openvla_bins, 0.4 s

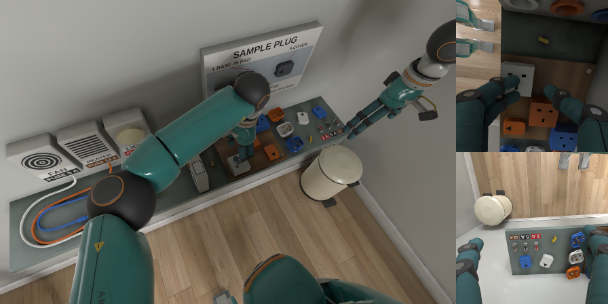R 382 -78 588, -4 48 88, -92 34 -22, 126, tips 0 -75 146, 12 74 147, -12 74 147. L 22 -7 639, -11 48 87, -47 -80 38, 31, tips 0 25 145, 12 -24 146, -12 -23 146. Base. Camera 633, 5 -48 -88

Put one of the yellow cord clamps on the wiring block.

128 128 128 128 128 128 255 128 128 128 128 128 128 128 128 128 84 143 138 126 119 124 41 128 125 127 128 130 127 128 130 127 128 128 128
